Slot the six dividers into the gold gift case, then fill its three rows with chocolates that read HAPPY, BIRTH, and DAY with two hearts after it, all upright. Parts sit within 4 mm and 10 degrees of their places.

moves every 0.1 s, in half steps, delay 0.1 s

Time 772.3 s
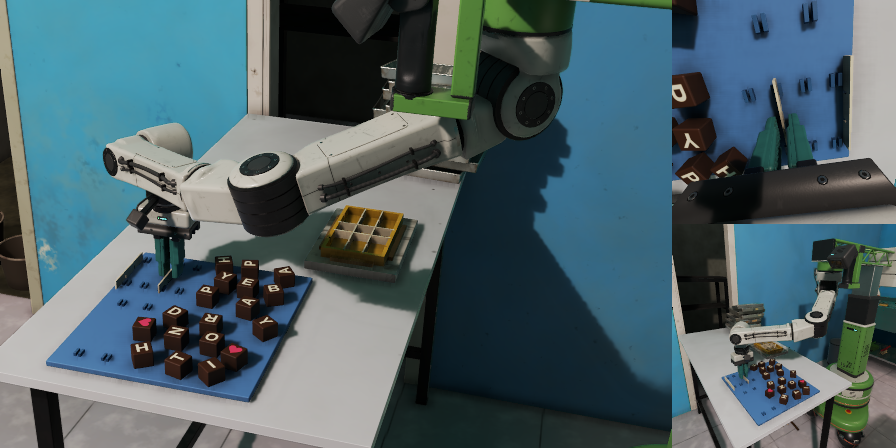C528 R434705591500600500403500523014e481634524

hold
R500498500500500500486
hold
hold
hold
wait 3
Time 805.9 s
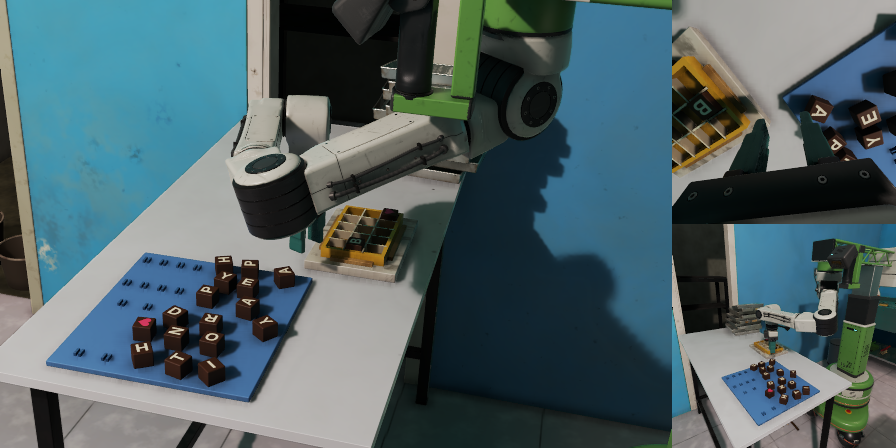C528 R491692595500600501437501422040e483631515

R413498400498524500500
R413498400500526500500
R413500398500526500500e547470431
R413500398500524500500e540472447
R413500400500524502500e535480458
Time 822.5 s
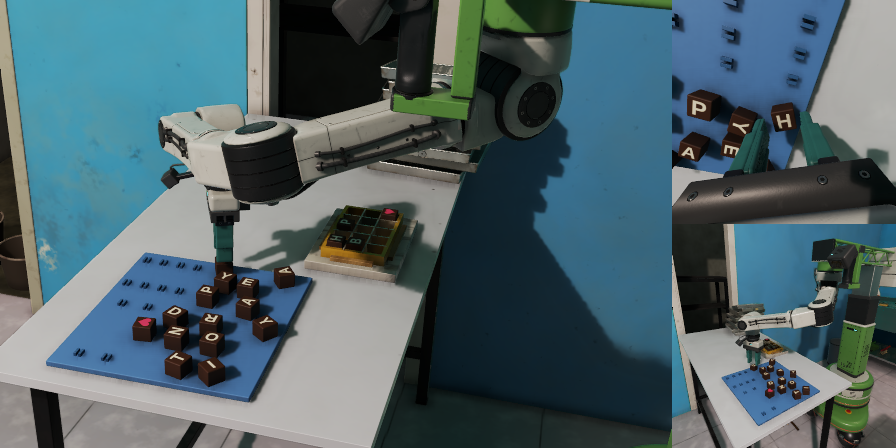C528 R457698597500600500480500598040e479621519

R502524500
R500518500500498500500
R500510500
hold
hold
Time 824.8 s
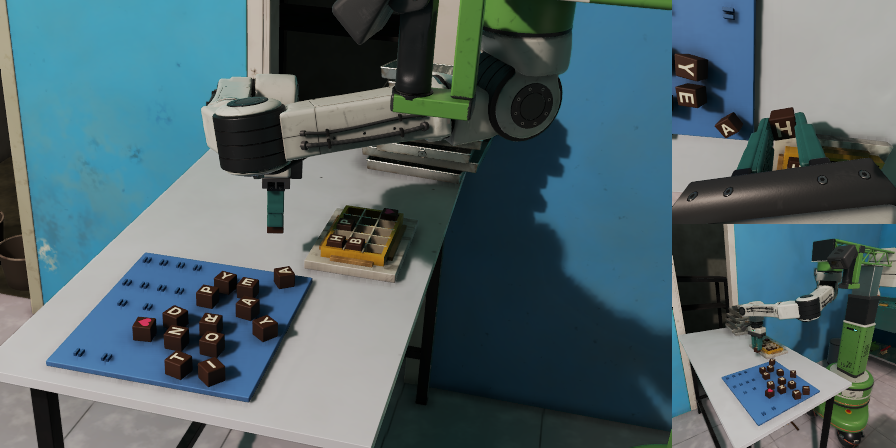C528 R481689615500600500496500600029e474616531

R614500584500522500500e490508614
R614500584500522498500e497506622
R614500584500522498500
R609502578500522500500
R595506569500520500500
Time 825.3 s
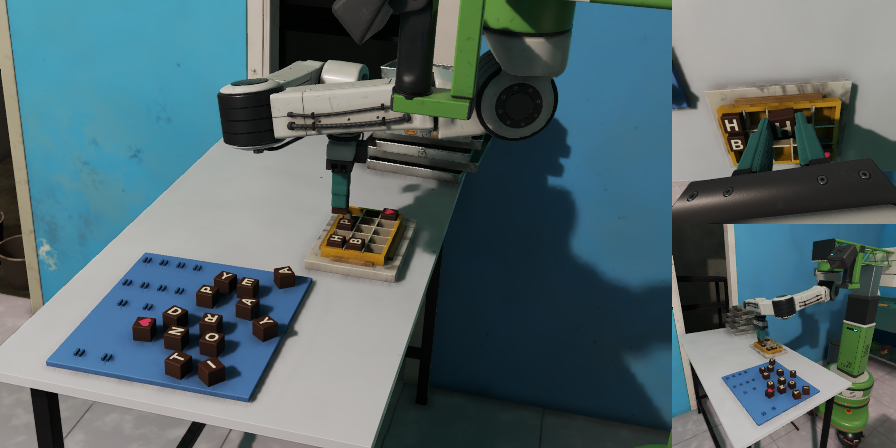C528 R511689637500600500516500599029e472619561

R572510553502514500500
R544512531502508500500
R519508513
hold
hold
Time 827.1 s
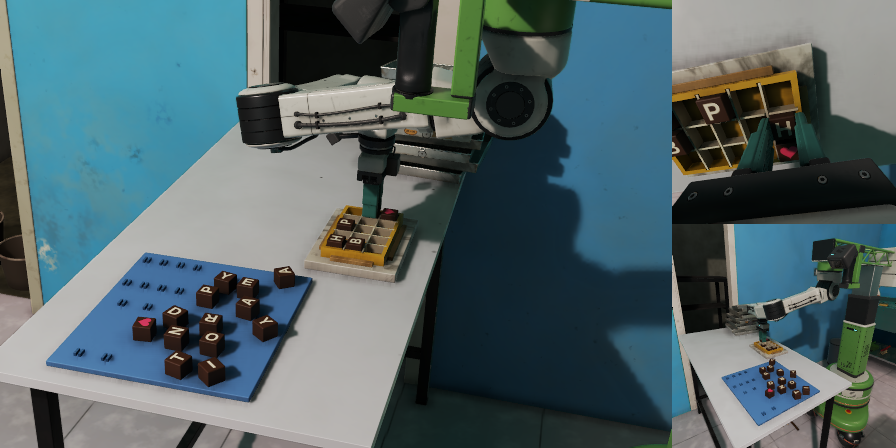C528 R524699647500600500525500597029e478626580

hold
R500500500500500500511
hold
hold
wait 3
R500490500
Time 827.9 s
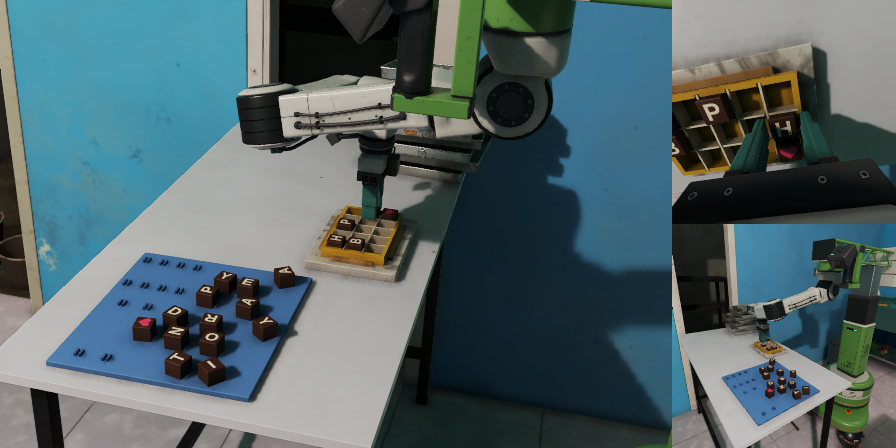C528 R524699647500600500525500597040e478627580

R500478500
R493470491
R479468478498502500500
R455474457500504500500
R431486433500506500500
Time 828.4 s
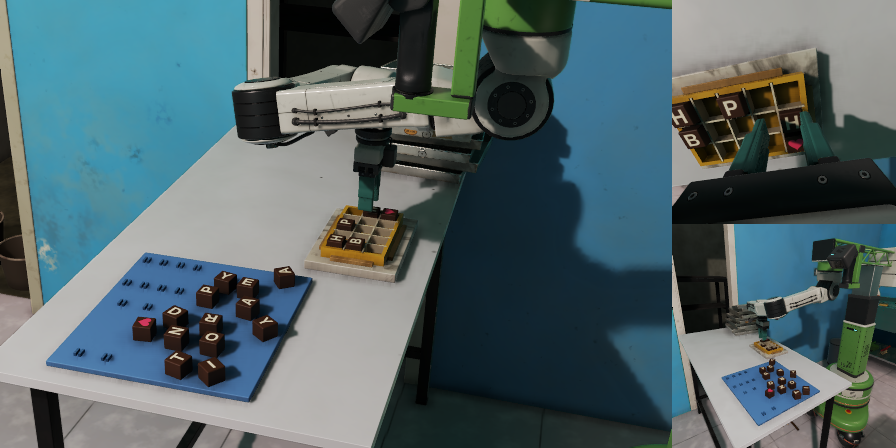C528 R521693644500600500526500596040e476623577

R412496411500506500500e479480378
R403500403500506500500e486474365
R399500401498506500500
R397498400498506500500
R399500401500506500500
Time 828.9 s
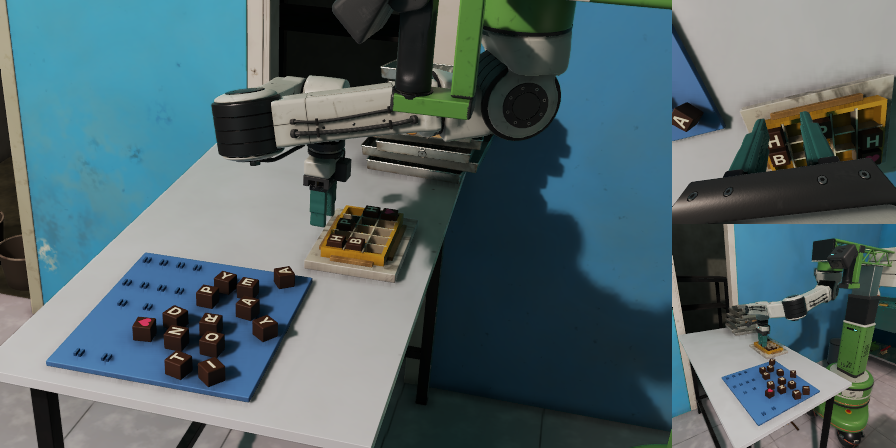C528 R497692620500600500532500595040e472618547

R399500399500506500500
R399502401500508500500e530480392
R399506401500508500500e533482408
R404512407498506500500e532492422
R416520416498506500500e528502440
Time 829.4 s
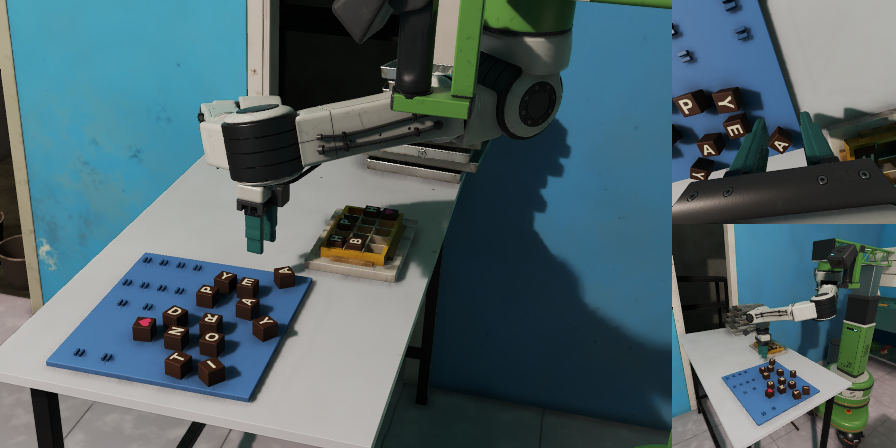C528 R471693594500600500537500593040e479614516

R436524437e521508459
R461518461e512504479
R483510483
R494502496500502502500
hold
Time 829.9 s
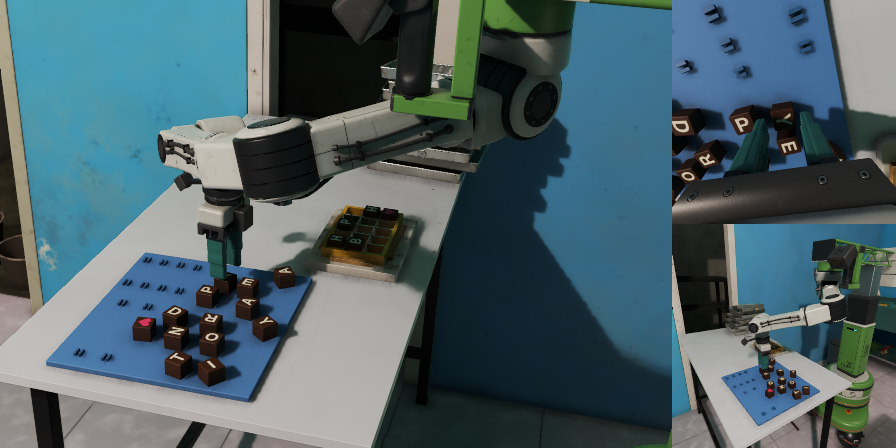C528 R459698582500600500540500592040e484615507

R500500500500500500500
hold
R502502500
R502510502
R502520502
R500522502
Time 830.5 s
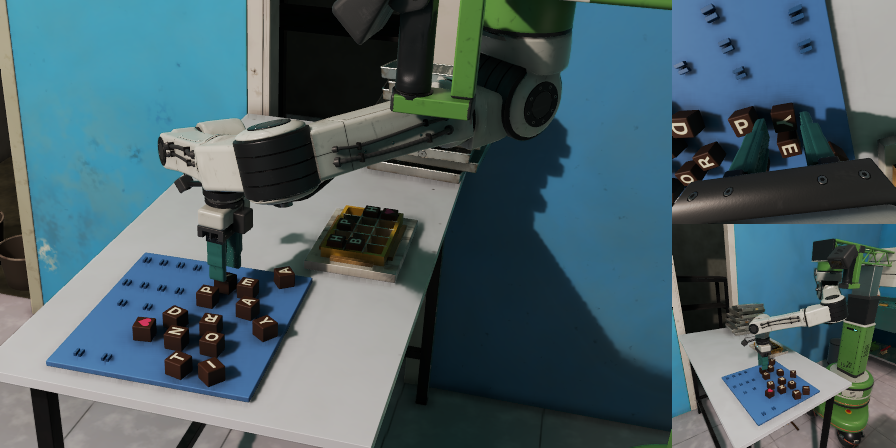C528 R459699582500600500540500592040e484615507

R500518500
hold
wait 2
R500500500500500500487
hold
hold
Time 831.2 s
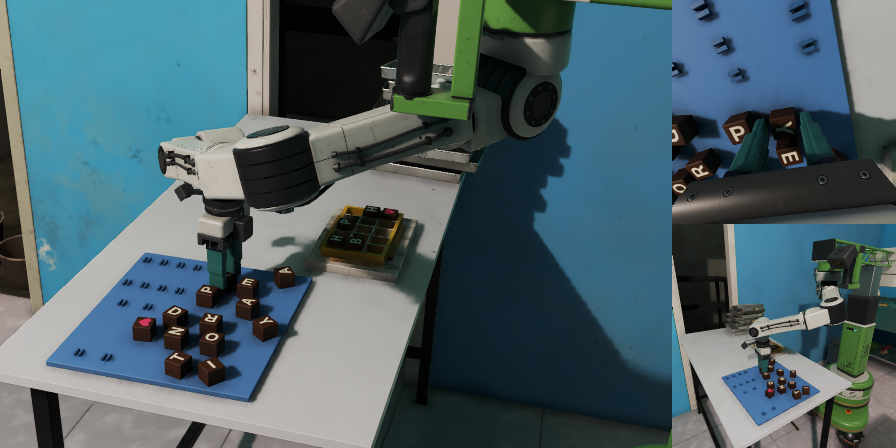C528 R459702582500600500540500592040e484618508

hold
hold
hold
R502490500
R502476500
R504460502500498500500
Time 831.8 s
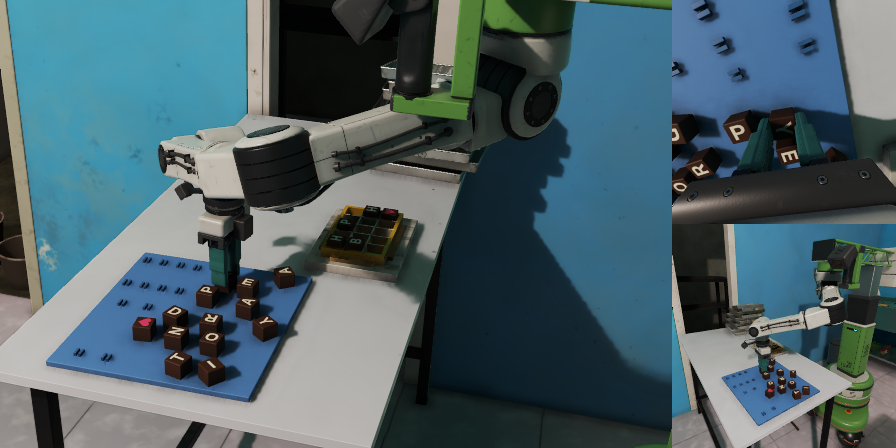C528 R459701582500600500540500592029e484618508

R508446507500496500500e505496490
R525444516500482500500e502498496
R552456534500462500500e493492510
R580474552500444500500e482484531
R600488565500430500500e477502544
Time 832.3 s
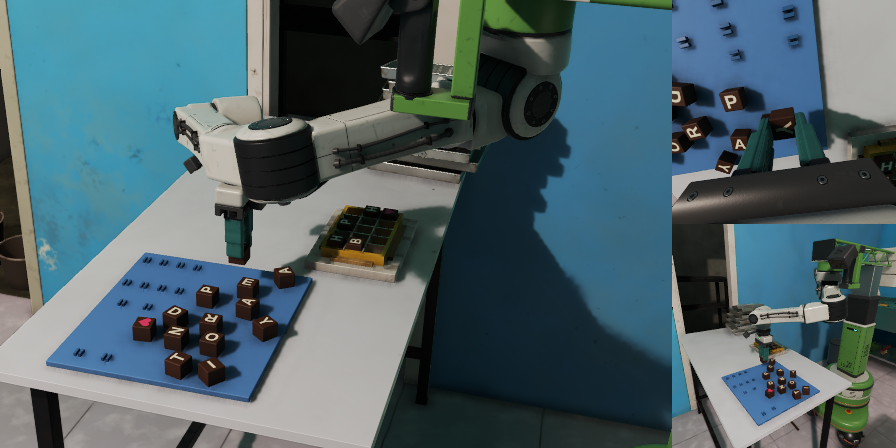C528 R467689587500600500522500598029e484615507

R609496570500422500500e474516558
R611500572500420500500
R613500572500420500500
R613500572500418498500
R613500572500418498500
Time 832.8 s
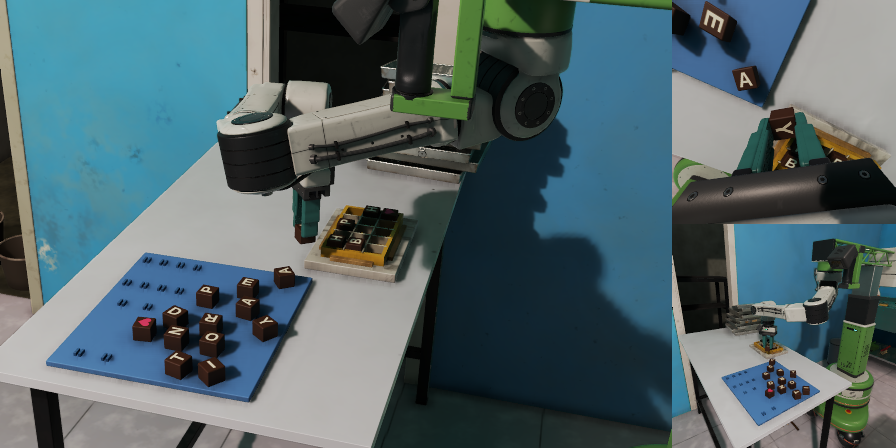C528 R495689606500600500454500589029e477619524

R611500572500418500500
R609502570500422500500
R602506563500428500500e508548617
R586510554500438500500e515542603
R556512536502458500500e513530565
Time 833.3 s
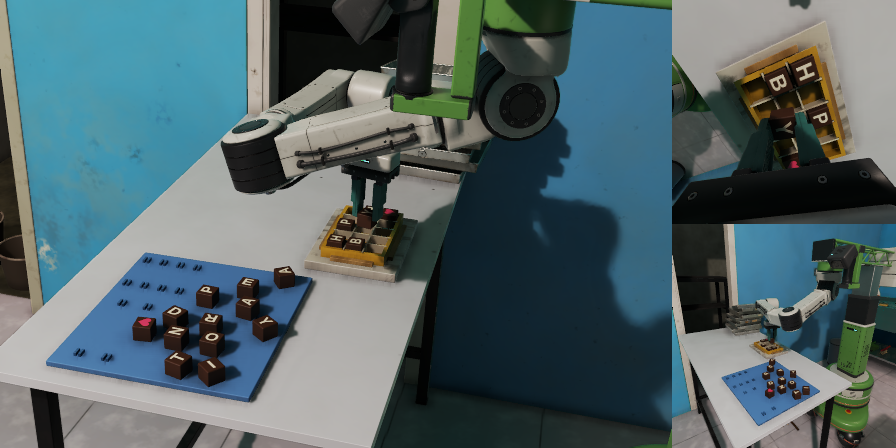C528 R523689624500600500408500540029e475633553

R527510518502478498500
R510506505
R504502502500498500500
hold
hold
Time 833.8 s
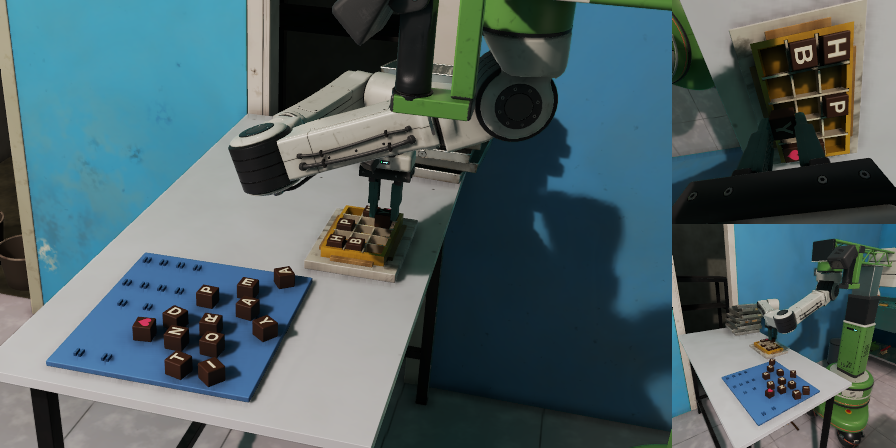C528 R529691628500600500403500526029e477637563

R498500500
R498508500
R498520500
R500528500
R500530498
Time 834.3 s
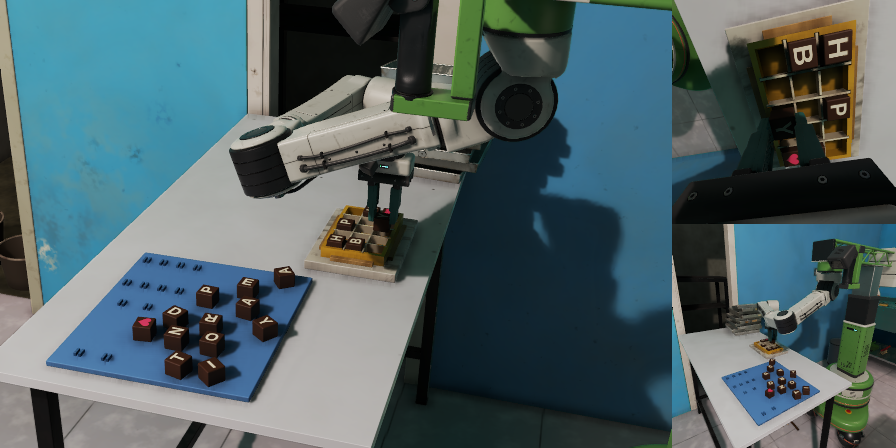C528 R528694628500600500403500526029e478638562

R500526498
R500518500
hold
R500502500
hold
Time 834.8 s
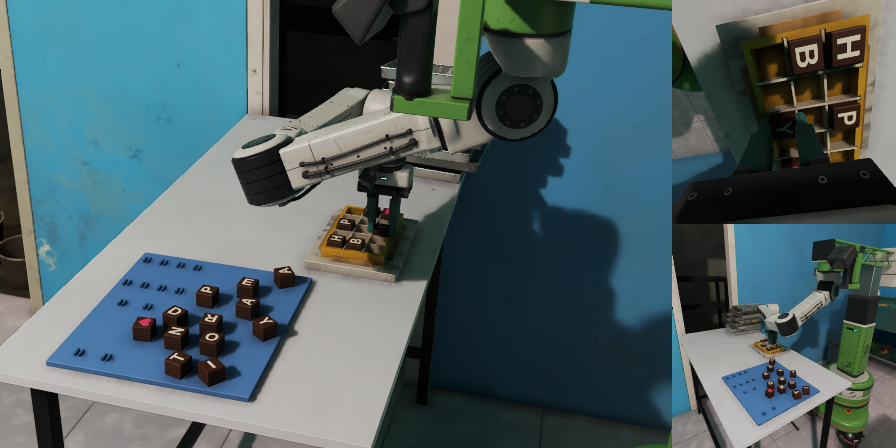C528 R528699627500600501403500526029e479641561

hold
R500500500500498500511
hold
hold
hold
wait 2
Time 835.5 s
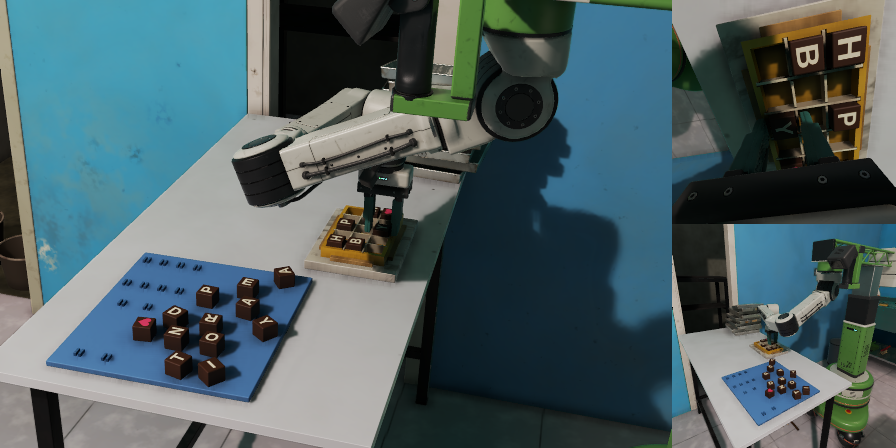C528 R528699627500600500403500525040e479642561

R502492500
R502480500
R496472494500502500500
R489466483500504500500
R475472460500510500500
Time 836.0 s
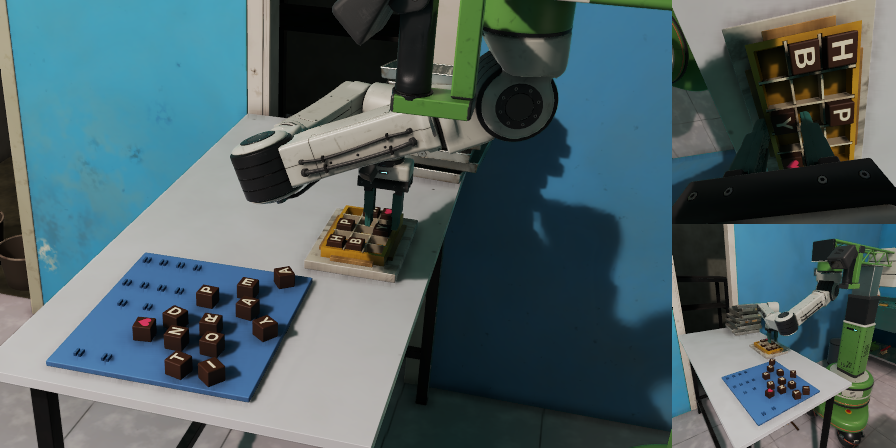C528 R528695627500600501403500526040e478640561

R457484433500516500500
R442496410498520500500e493464377
R435498397498524500500e502456356
R432500391500526500500e519452347
R430500389500526500500
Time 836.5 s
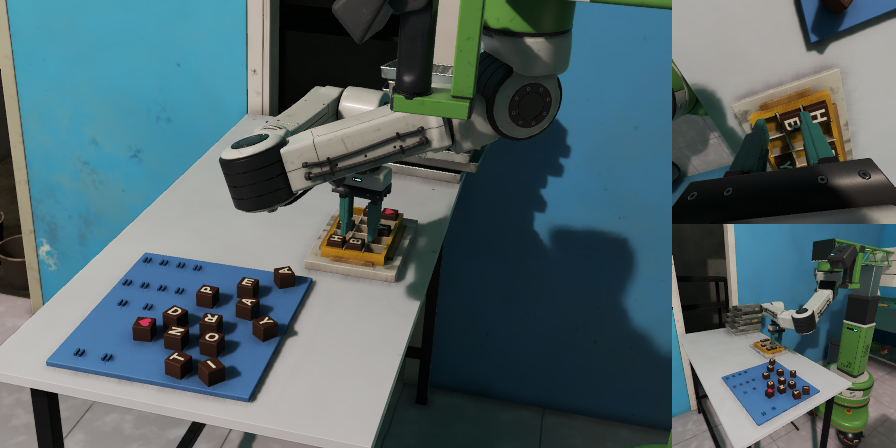C528 R515692606500600500409500542040e477632536

R430500389500524500500
R432500391498524500500
R432500391498526500500
R430498391500526500500e585478382
R430502389500526500500e598510393
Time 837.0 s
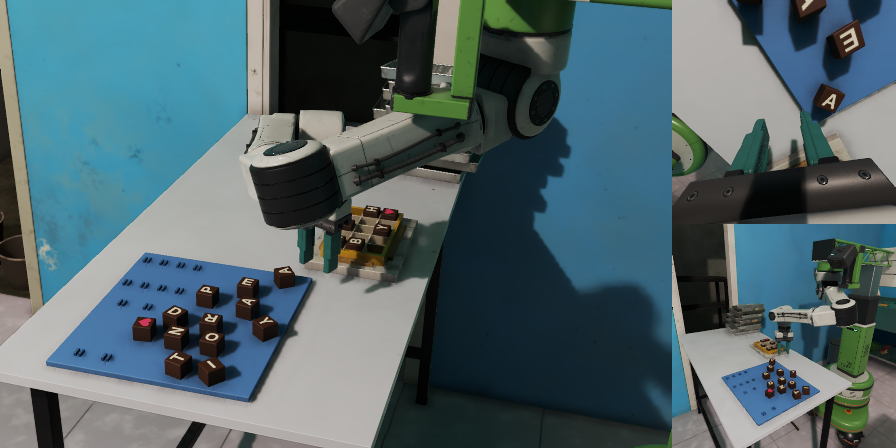C528 R497692577500600500421500561040e490619499

R432508391500526500500e597516409
R437516399500524500500
R444522412500522502500
R459522435498516502500
R477516462498510500500
